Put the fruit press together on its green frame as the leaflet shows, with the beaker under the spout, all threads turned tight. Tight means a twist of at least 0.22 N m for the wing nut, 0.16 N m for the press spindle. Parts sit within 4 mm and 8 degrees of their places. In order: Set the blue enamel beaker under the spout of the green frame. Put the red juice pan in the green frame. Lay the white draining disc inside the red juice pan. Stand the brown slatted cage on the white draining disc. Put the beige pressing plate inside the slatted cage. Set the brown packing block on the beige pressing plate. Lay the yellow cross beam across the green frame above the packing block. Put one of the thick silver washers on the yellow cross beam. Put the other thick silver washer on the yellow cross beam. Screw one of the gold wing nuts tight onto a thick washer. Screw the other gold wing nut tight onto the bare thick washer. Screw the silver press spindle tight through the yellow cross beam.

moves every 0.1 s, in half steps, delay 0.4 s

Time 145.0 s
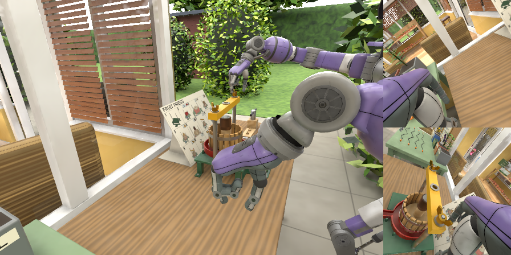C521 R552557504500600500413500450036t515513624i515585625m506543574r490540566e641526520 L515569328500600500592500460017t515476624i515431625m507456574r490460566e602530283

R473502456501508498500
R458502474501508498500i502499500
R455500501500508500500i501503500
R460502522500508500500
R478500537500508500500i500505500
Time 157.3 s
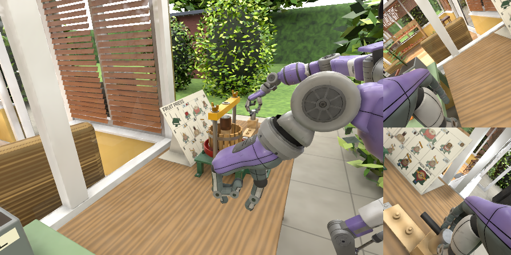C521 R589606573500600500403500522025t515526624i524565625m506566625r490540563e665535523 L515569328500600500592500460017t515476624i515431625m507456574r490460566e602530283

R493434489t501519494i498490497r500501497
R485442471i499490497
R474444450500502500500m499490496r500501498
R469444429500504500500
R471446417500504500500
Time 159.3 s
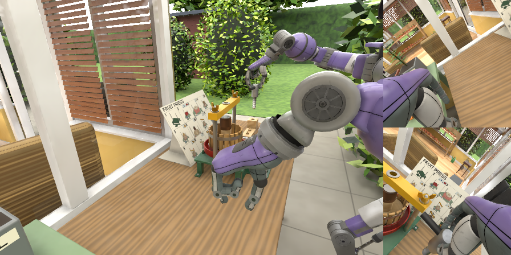C521 R570552504500600500407500537024t516526624i524565625m506566625r490543556e661528523 L515569328500600500592500460017t515476624i515431625m507456574r490460566e602530283

R443450422500506500500e406458461
R433454437500506500500e412462455
R420456451500506500500e415464448
R412462466499504502500e427470448
R413470477499504502500e434476446
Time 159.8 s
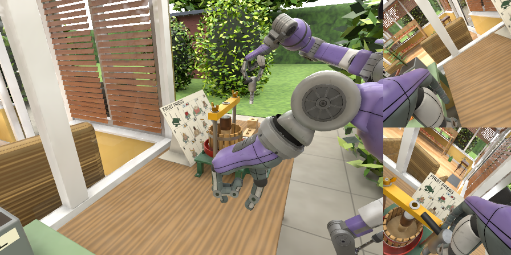C521 R557538478500600500410500543024t516526624i524565625m506566625r490543556e634514516 L515569328500600500592500460017t515476624i515431625m507456574r490460566e602531283

R425482485e447484453
R442498489
R466508494
Rt501519495
hold
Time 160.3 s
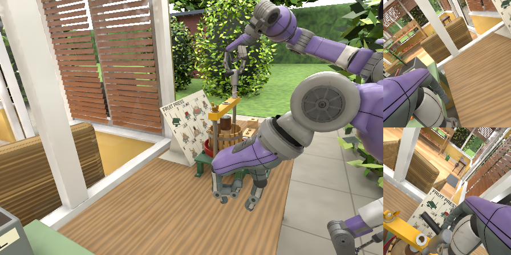C521 R537530469501600500412501547024t516526624i524565625m506566625r490543556e617507504 L515569328500600500592500460017t515476624i515431625m507456574r490460566e602531283

R501496503
hold
R500502500
R501512498
R503518499
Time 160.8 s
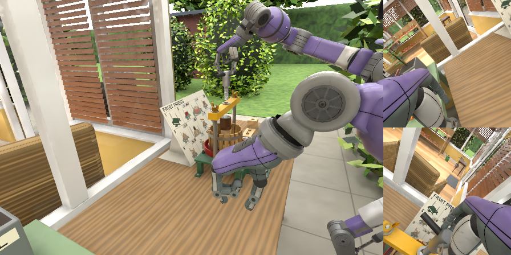C521 R531531468500600500412500547024t516526624i524565625m506566625r490543556e611507499 L515569328500600500592500460017t515476624i515431625m507456574r490460566e602531283

R502518501502500501500
R500514500
R500512500
R500512500
R500512500
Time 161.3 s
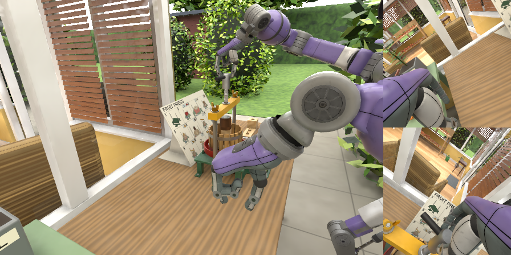C521 R531534468500600500412500547024t516526624i524565625m506566625r490543556e611508500 L515569328500600500592500460017t515476624i515431625m507456574r490460566e602531283

R500508500
R500502500
Rt500520494m500492497
hold
hold
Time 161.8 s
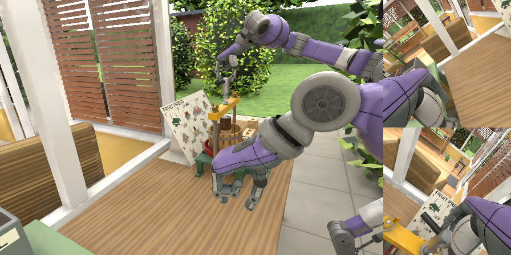C521 R530538468500600501412500547024t516526624i524565625m506565625r490543556e611510500 L515569328500600500592500460017t515476624i515431625m507456574r490460566e602531283

R501500503498502495500t500511497i499495498m500496498
R501500504495500492500t500501500i500499500m500499500
R501500509493500489500t500499500i500501500m500501500
R504498512493500489500t500499500i500502500m500502500
R506500517493500489500t499499500i500502500m500503500
R511500521495500490500t499498500i500502500m500503500
R518500521495500490500t499493500i499508500m500508501r500499503
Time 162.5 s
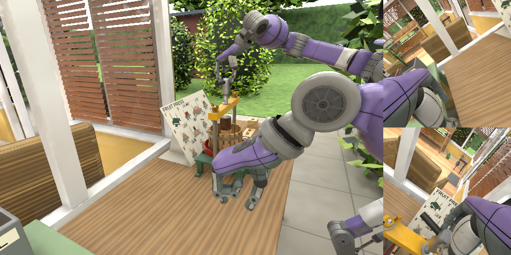C521 R530538468503600499412503547025t516525624i524565625m506566625r490543556e611510500 L515569328500600500592500460017t515476624i515431625m507456574r490460566e602531283

R527498519495500490500t500489500i499513500m500513501r500498506
R537498509t500485500i499516500m500516500r500497507
R546498498499500497500t500483500i500517500m500517500r500498506e532498524
R550500484t500482500i500517500m500517500e528496521
R548500468t500483499i500515500m500518500r500500502e520496514
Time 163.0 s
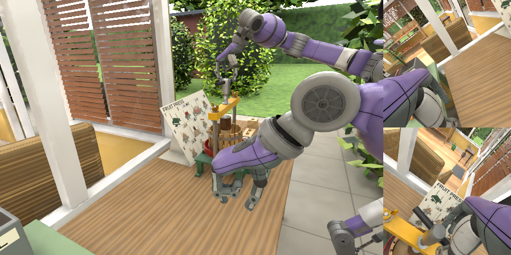C521 R533538473512599493413514547034t515521625i524571626m506570625r490543557e611511501 L515569328500600500592500460017t515476624i515431625m507456574r490460566e602531283

R538500454t500487498i500510499m500515499
R528500440i500506498r500500501
R507502428
R482502427i503504499
R455500443m501501500
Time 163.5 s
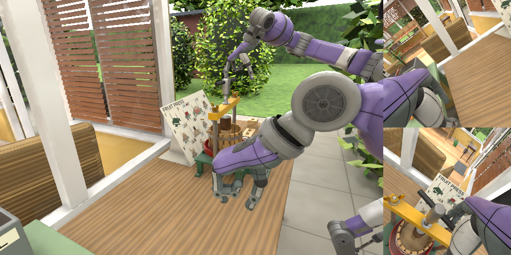C521 R545538471515599492413517547089t515495625i523601625m506598626r490540565e618510506 L515569328500600500592500460017t515476624i515431625m507456574r490460566e602531283

R431502462i501504499
R421504495i500501500m508514498e465494462
R431508532m504510498
R462502558m500502500
R491500571m499499500
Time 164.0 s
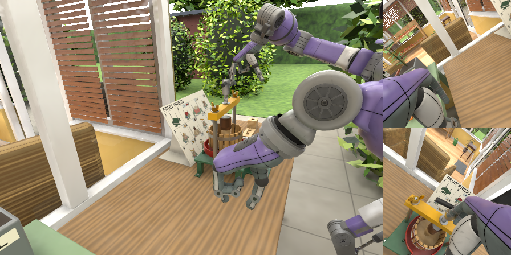C521 R546538455515599492414517548096t515488623i524605624m500594627r490540566e610508499 L516569328500600500592500460017t515476624i515431625m507456574r490460566e602531283

R523500570
R550502561m498499500
R571502534
R580500504e551500540
R570500470e531492520
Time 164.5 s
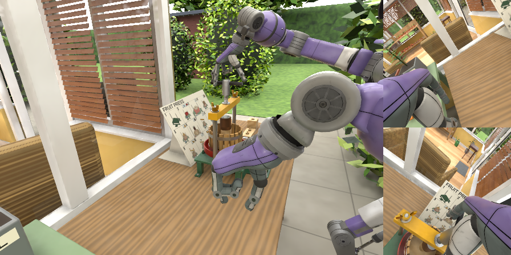C521 R533538465516598492413518546096t515488623i524605625m508607625r490540566e609510499 L515569328500600500592500460017t515476624i515431625m507456574r490460566e602530283

R552502445
R522504429
R491502424
R460502434
R437502458
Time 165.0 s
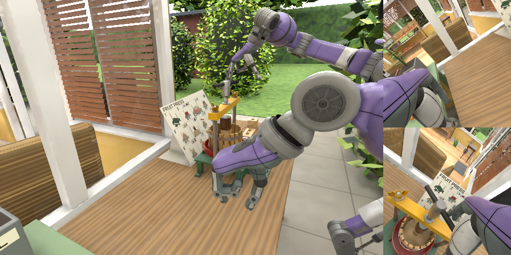C521 R550539469514599492413517547096t515488623i524607624m506606625r490540566e620510507 L515569328500600500592500460017t515476624i515431625m507456574r490460566e602530283

R427504490e461496460
R429504521e475500474
R444504550m501503500e493506495
R466504571m501503500e510508514
R502504577m501504500
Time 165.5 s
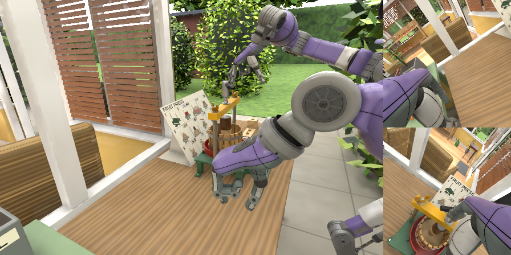C521 R545539452515598492413517547096t515488623i523604625m506606625r490540566e609508498 L515569328500600500592500460017t515476624i515431625m507456574r490460566e602531283

R534502570m500503499
R559500547
R573502520
R571502486m499499500
R563502457m499498500e519492511
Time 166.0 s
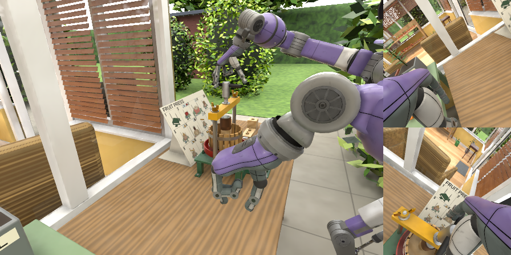C521 R534541465516598492413518546096t515488623i524604625m507606626r490540566e609510498 L515569328500600500592500460017t515476624i515431625m507456574r490460566e602531283

R537502433e491482488
R507502424
R473504428m500499501
R445502446
R430504476
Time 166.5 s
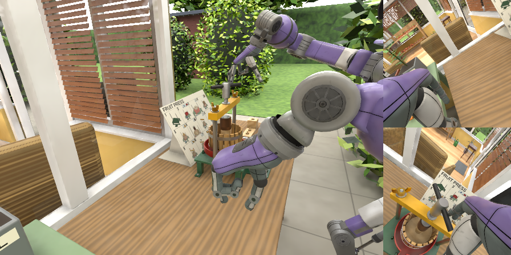C521 R552541465514599492413517547096t515488623i524606624m506607625r490540566e619510507 L515569328500600500592500460017t515476624i515431625m507456574r490460566e602530283

R425504507
R437504539
R454504562m501503499
R487504576e524508528
R520502573m500503499e540506542
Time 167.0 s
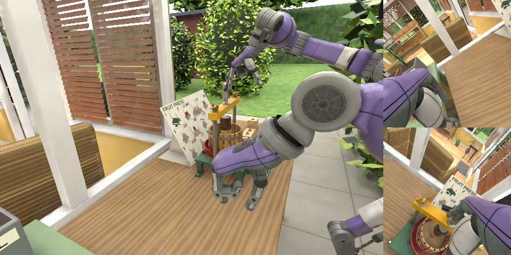C521 R543541452516598492413518547096t515488623i523604625m505604626r490540566e608509497 L515569328500600500592500460017t515476624i515431625m507456574r490460566e602531283

R549500558e552504549
R568502536
R573502499m499500500
R570502470m499499500
R549502441m500498500
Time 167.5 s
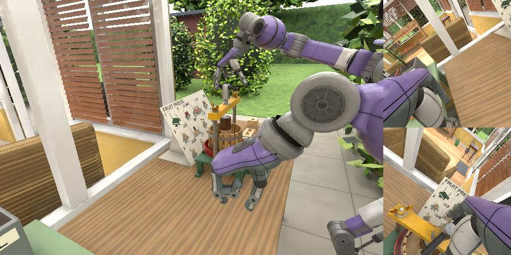C521 R535542467516598492413518546096t515488623i524604625m507607625r490540566e610511500 L515569328500600500592500460017t515476624i515431625m507456574r490460566e602531283

R522502427
R488502423m500499501e456484463
R458504435e449484454
R435504461
R424504491
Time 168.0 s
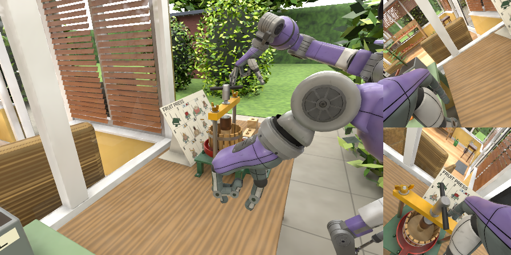C521 R552543465514599492413517547096t515488623i523606624m506607625r490540566e620512508 L515569328500600500592500460017t515476624i515431625m507456574r490460566e602531283

R429502525
R443504551m501502499
R475504569
R505504579m500503499
R537502569e549504548
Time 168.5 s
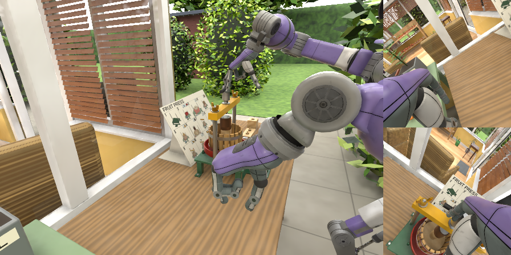C521 R541544452516598492413518547096t515488623i524604625m506605626r490540566e607509496 L515569328500600500592500460017t515476624i515431625m507456574r490460566e602531283

R559502547
R563500519m499500500
R555500497
R533500491m499499501
R512500496m500499500
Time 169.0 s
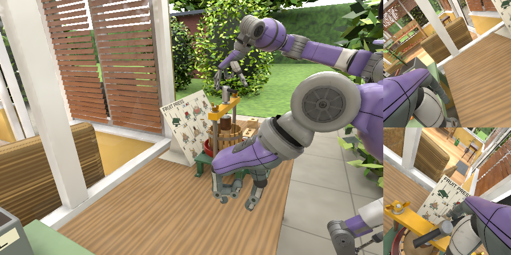C521 R537545469515598492413518546096t515488623i524604625m507608625r490540566e612512502 L515569328500600500592500460017t515476624i515431625m507456574r490460566e602531283

Rm500499500
hold
R501500496
R514502486
R524502470
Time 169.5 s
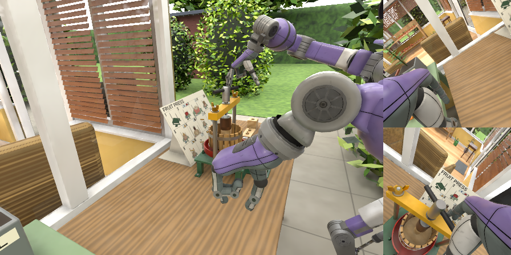C521 R548545470515599492413517546096t515488623i524606624m506607625r490540566e620513508 L515569328500600500592500460017t515476624i515431625m507456574r490460566e602531283

R525502449
R515502435
R491502433e461486467
R463502439e452486457
R442502462e454494458
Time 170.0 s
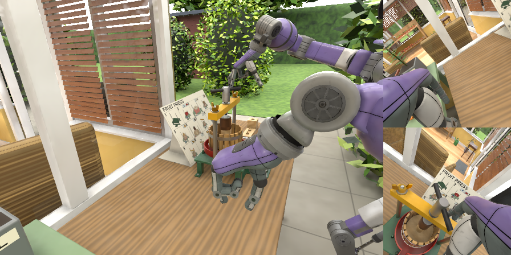C521 R551545467515599492413517547096t515488623i523607624m506607625r490540566e620513508 L515569328500600500592500460017t515476624i515431625m507456574r490460566e602531283

R430504487e461500462
R432504518e475504476
R442504543e490508492
R464504563e509508512
R493504572m500503500
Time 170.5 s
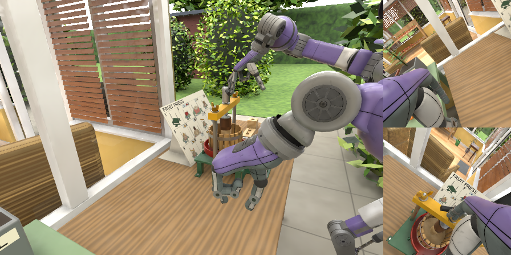C521 R544545452516598492413518547096t515488623i523604625m505605625r490540566e608510497 L515569328500600500592500460017t515476624i515431625m507456574r490460566e602531283

R523502570
R545502557
R552500532
R549500507
R536500496m499499500
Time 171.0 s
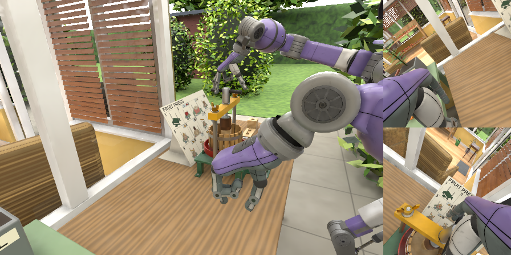C521 R534546463516598492413518546096t515488623i524604625m507606625r490540566e608512499 L515569328500600500592500460017t515476624i515431625m507456574r490460566e602531283

R526500493m499498500
R520500492
R515500493i499495502m499497500
R511500493i498493503m499496501
Ri498491503m499495501
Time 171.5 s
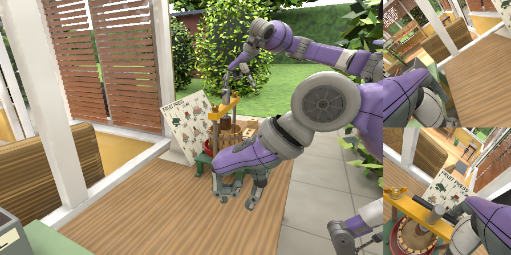C521 R545547471515599492413517546096t515488623i525608623m507609625r490540566e618514508 L515569328500600500592500460017t515476624i515431625m507456574r490460566e602531283

Ri498490504
Ri498488504m500494501
R503498497i498487505m500494501
R497492501i498486505m500493501e496488494
R490484503i499486505
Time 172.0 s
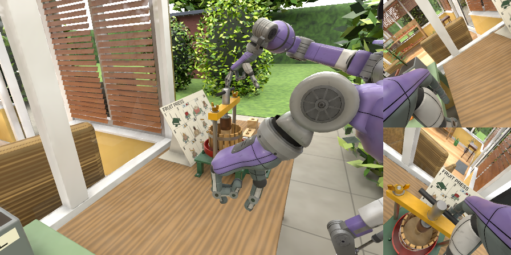C521 R547547470515599492413517546096t515488623i524612622m506609625r490540566e620514508 L515569328500600500592500460017t515476624i515431625m507456574r490460566e602531283

R489470500i499488504
R495456502m500499500
R512452513501500503500i500498501m500503500
R533456527502500505500i501507498m500504500
R553472541504500508500i501509498
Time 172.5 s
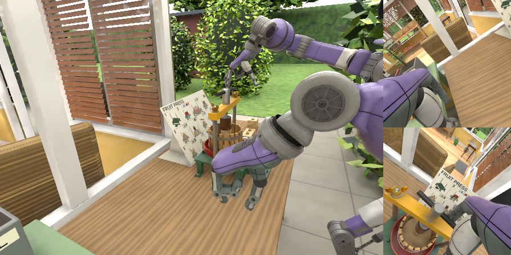C521 R546545471515598492413517547096t515488623i523603625m506603626r490540566e619513508 L515569328500600500592500460017t515476624i515431625m507456574r490460566e602530283

R563488549505500508500
R569502555507500511500
R574510559507500511500
R570510558505500510500e594526534
R564508553505500508500e589520524
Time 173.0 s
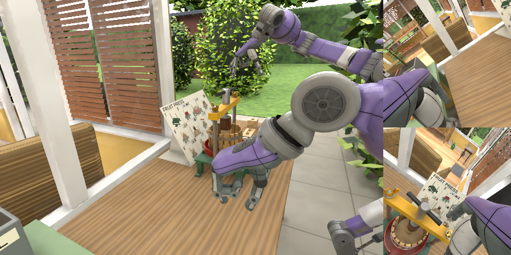C521 R554535478511599494412512547096t515488623i523603625m506606626r490540566e625510511 L515569328500600500592500460017t515476624i515431625m507456574r490460566e602530283

R550508544504500506500e571520515
R532508529 Le501496498
R516506514
R505502504
hold
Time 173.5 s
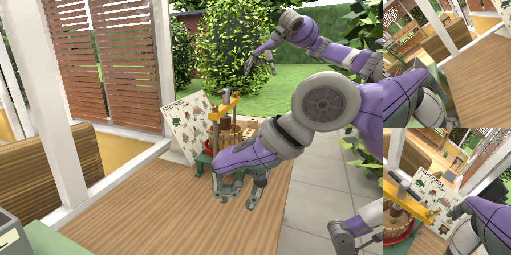C521 R572537493500600500412500547096t515488623i523604625m506606626r490540566e650517521 L515569328500600500592500460017t515476624i515431625m507456574r490460566e602530283

hold
hold
hold
hold
hold
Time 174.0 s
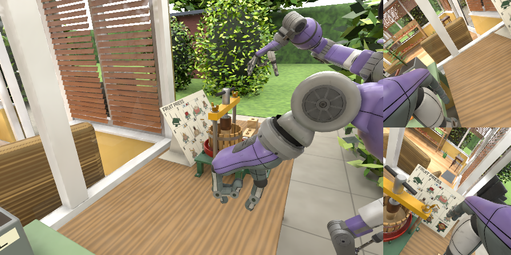C521 R575537496500600500412500547096t515488623i523604625m506606626r490540566e656519522 L515569328500600500592500460017t515476624i515431625m507456574r490460566e602530283

hold
hold
hold
hold
hold
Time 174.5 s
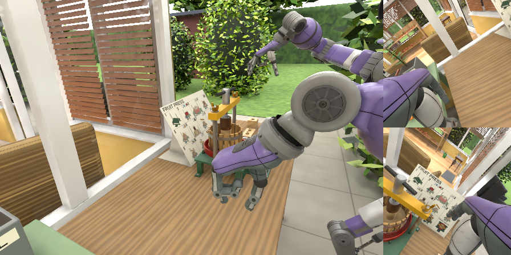C521 R575537496500600500412500547096t515488623i523604625m506606626r490540566e656519522 L515569328500600500592500460017t515476624i515431625m507456574r490460566e602530283

done
